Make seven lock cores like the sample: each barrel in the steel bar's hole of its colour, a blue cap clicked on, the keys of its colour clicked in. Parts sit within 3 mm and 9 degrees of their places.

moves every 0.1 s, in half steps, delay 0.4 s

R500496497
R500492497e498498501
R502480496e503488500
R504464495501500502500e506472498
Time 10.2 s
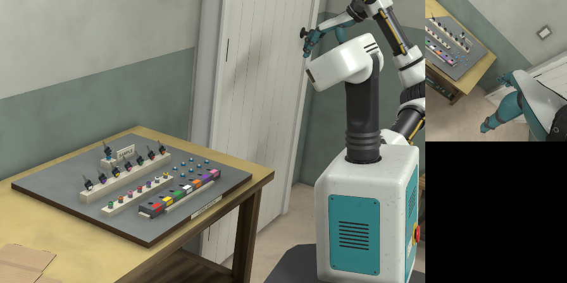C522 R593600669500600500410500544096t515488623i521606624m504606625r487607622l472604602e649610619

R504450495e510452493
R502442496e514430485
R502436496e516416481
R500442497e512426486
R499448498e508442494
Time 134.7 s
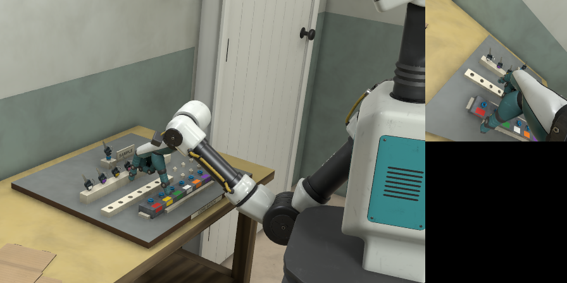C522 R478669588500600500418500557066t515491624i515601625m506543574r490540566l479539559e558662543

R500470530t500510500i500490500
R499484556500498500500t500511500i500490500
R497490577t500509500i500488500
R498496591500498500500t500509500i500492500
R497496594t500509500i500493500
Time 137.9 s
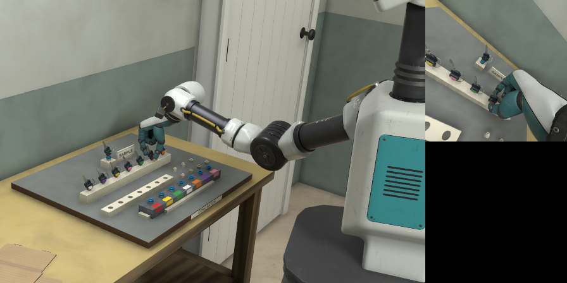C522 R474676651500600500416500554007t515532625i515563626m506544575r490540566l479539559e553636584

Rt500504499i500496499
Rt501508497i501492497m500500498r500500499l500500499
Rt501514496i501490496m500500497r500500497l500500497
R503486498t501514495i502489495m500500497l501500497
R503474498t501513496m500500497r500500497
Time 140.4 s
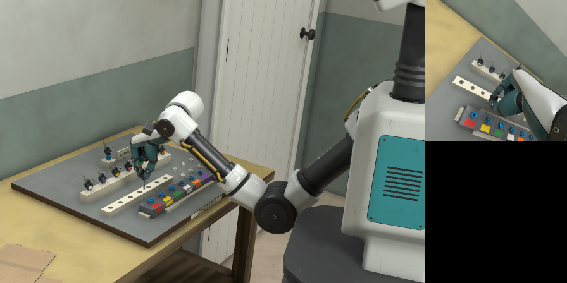C522 R476665589500600500422500562000t515536624i517556626m507545563r490543556l478542551e555660543

R500502497
R500502497
R500504497
R502504499
R502506499
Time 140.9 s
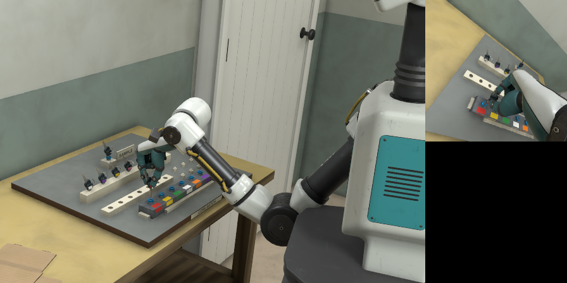C522 R479667586500600500422500562000t516536624i517556626m507545563r490543556l478542551e557661540

R502504499
R502502496
hold
hold
hold
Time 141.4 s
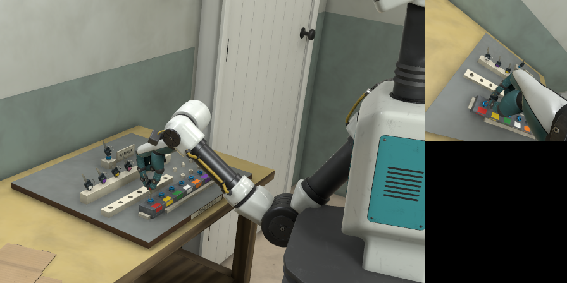C522 R479669586500600500422501562000t516536624i517556626m507545563r490543556l478542551e558662540

R503504498t503517494i503482492r500500501l500500501
R505512496t503522492i503477490
R505516496i501477489
R502516496t504522492i500477489r500500499
R502516496t506522491
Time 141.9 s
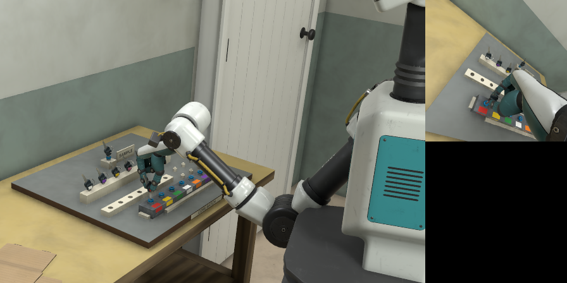C522 R479669586500600500422500562000t516536624i517556626m507545563r490543556l478542551e558662540

R502514496
R502512499i504478490l501500499
R502516499
R503520498
R502524496
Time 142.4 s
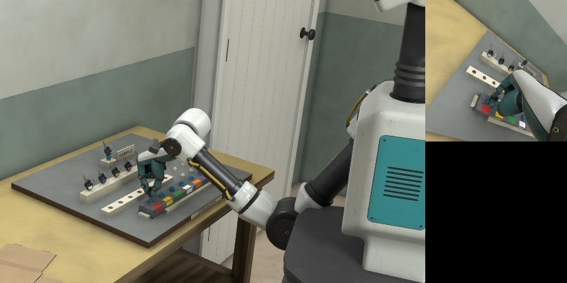C522 R479674586500600500422500562000t515536624i516555625m507545563r490543556l478542551e560663539

R502522496500500497500
Rt502522491
hold
hold
R503508498t502518494i502481492
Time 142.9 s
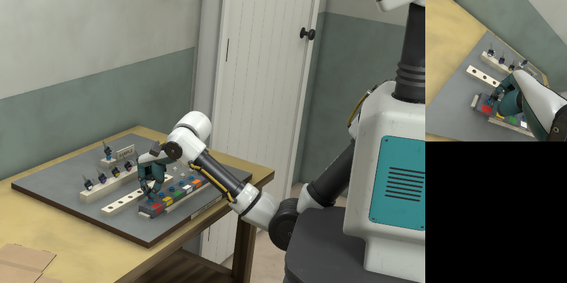C522 R479674586499600501422499562000t516537624i517556626m507545563r490543555l478542550e561664539

R503494498t502515495i502484494
R503488498t502513496i502486495
R502482496t502511496i501488495
Rt502510497i500489496
R502488496i501490496
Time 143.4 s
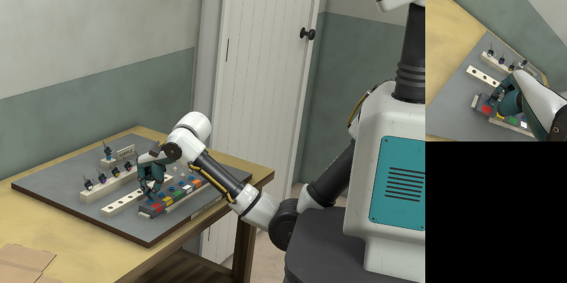C522 R479674586499600500422499562000t514537624i517556626m507545563r490543555l478542550e560663539

Rt501510497i501491497
Rt501509497
Ri501492497
Rr500500501l500500501
hold
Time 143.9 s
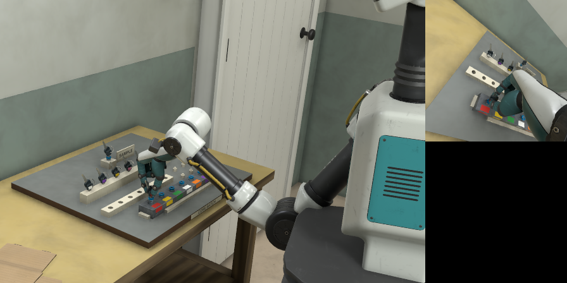C522 R479672586500600500422500562000t515536624i517556626m507545563r490543555l478542550e559663539

R502502499t501508498m500500501
R500510497
R500510497i501492498
hold
hold
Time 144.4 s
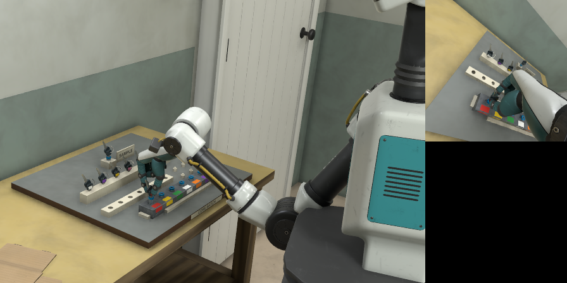C522 R479672586500600500422500562000t514536624i516556625m507545563r490543556l478542551e560663539

hold
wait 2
Rt501505499i501496499
Rt500501500i500499500
Rt500498500i500502500
Rt500496500i499504500
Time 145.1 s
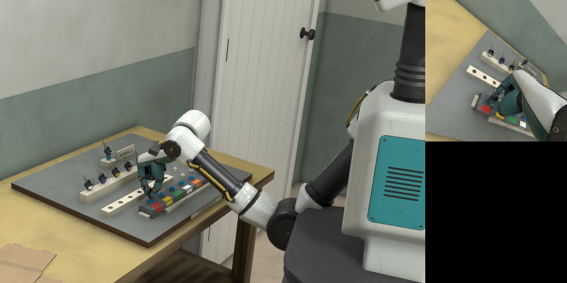C522 R479674586500600500422500562000t514535625i516557626m507545564r490543556l478542551e560663539

Rt501491499i499510499m500500502r500499502l500499501
Rt501492500m500501504r500498504l500498504
Rt500496500m500499506r500499504l500499504
Ri500501500m500500504r500500504l501500503
R502492499t500501500r500500504l500500503
R502482499m500500502r500500502l500500502
R500466497r500500502l500500502
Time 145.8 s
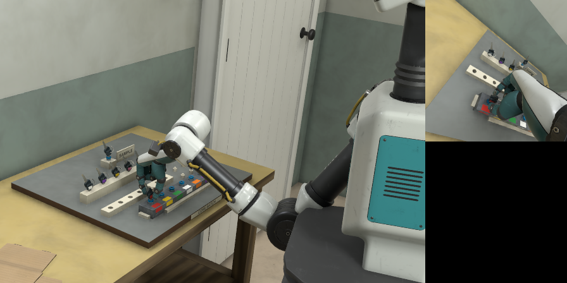C522 R479674586500600500422500562015t515526624i515567625m507545568r490541560l478540555e560663539

R502448496m499500502
R500440500m499500502
R495444506m500500502r500499501l501499501
R482462523500498500500
R462480546500496500500m500499501r500499501
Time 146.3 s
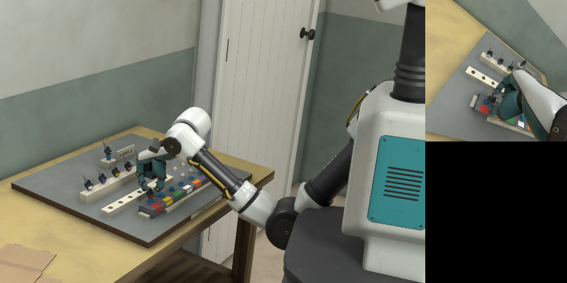C522 R479670586500600500422500562013t515527624i515566625m507544571r490542564l478540558e558662539

R444490569500492500500m500499501
R435494580500492500500
R433496587501492502500
R433496587501492502500
R438500578501492502500
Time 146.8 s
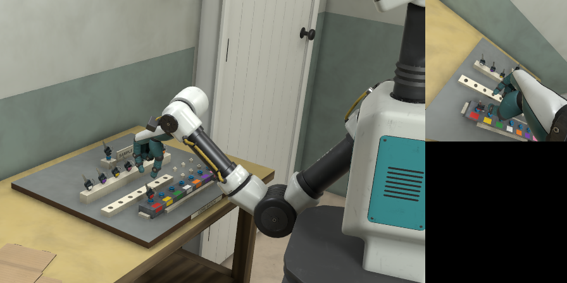C522 R472661595501600500420500560013t515527624i515566625m506544574r490540566l479539559e550655549

R449506562501494502500
R466520542
R483536520
R495550504
R500554497
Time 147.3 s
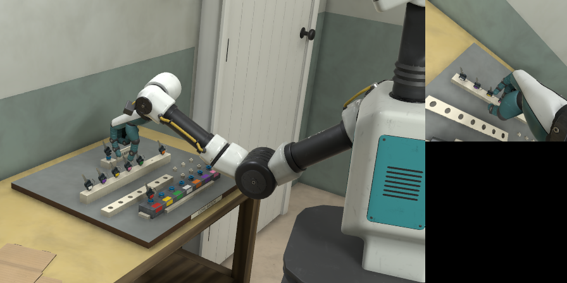C522 R456662615501600500416501555013t515527624i515566625m506543574r490540566l479539559e540639563

R502546496501498502500
R502530496
R502516496
R502506499
hold
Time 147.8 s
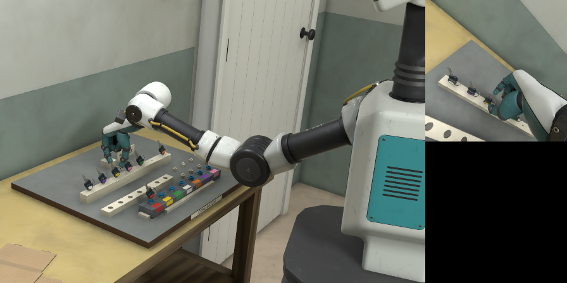C522 R453672618501600500416501554013t515527624i515566625m506543574r490540566l479539559e540639564

hold
R502494496
hold
hold
R500498497t500505500i500495500
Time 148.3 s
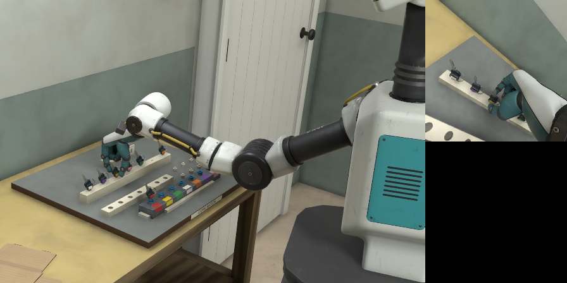C522 R453676618500600500416500553013t515527624i515566625m506543574r490540566l479539559e541640564

hold
Rt500505500i500495500
R502496499t500505500i500495500
Rt500505500i500495500
Rt500505500i501494500
Rt500500499i501494500
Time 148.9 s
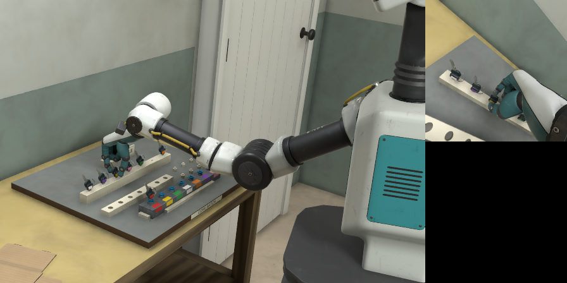C522 R453676618500600500416500554006t515531624i516562626m506543574r490540566l479539559e541640563

Rt500503499i500498499
Rt501508498i501494498m500500499
Rt501513496i501491496m500500497r500500497l500500497
R502486496t501514496i502489496l501500497
R500474497m500500497r500500497
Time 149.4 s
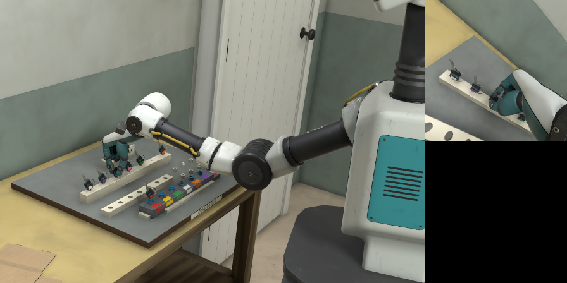C522 R453676618500600500416500554001t515534625i516556626m506543574r490540566l479539559e541640564

R500454497m500500497r500500497l501501498
R505444496m500500497l500500498
R518450487m500500497r500500497l500500498
R534468475t502512496m500500497r500500497l500500498
R561484455
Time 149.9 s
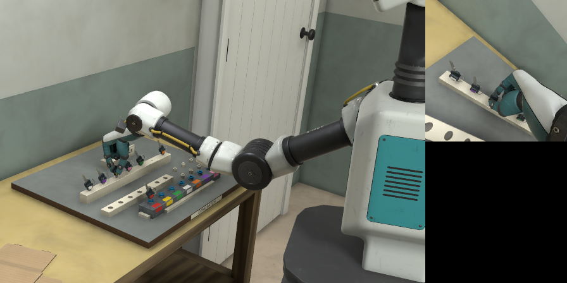C522 R453674618500600500416500554000t515536624i516556626m506543570r490540562l479539556e541639564

R580492441m500500497r499501498l500501498
R592496430
R594496426499498498500
R586498431m500501498r500501499l500501499
R574500443
